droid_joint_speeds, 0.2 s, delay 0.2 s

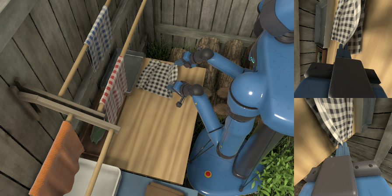R joints 2 -18 127 2 -61 -98, 483 -221 94, 75 1 -67, 66 9 74, 2. L joints -42 -10 119 -20 -62 -47, 457 -37 96, 74 -26 -63, -66 -10 -74, 4. Torso joints 667. Base. Camera 155 811 1423, 25 -47 -85, -91 -41 -5

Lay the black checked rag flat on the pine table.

[0.05, -0.20, 0.07, -0.01, -0.16, -0.06, 0.96, -0.19, -0.08, 0.02, 0.06, -0.25, 0.26, 0.99, 0.000, 0.000, 0.000, 0.00]
